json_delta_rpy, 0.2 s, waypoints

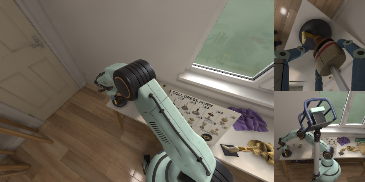R 530 331 140, 27 -16 -95, 82 -48 31, 84, tips 0 -36 147, 51 26 148, -50 26 149. Base. Camera 45 203 790, 61 -6 -79, -10 -99 0

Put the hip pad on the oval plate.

{"arm": {"position": {"x": 0.0, "y": -1.0, "z": -13.6}, "rotation": {"roll": 0.3, "pitch": 0.4, "yaw": 0.1}, "grip": 0.49, "thumb": {"thumb_x": 0.0, "thumb_y": 0.1, "thumb_z": 0.0}, "index": {"index_x": -9.4, "index_y": -1.5, "index_z": 0.9}, "middle": {"middle_x": 10.0, "middle_y": -0.9, "middle_z": 0.1}}, "base": {"forward": 0.1, "left": 0.2, "turn_left": 0.0}}
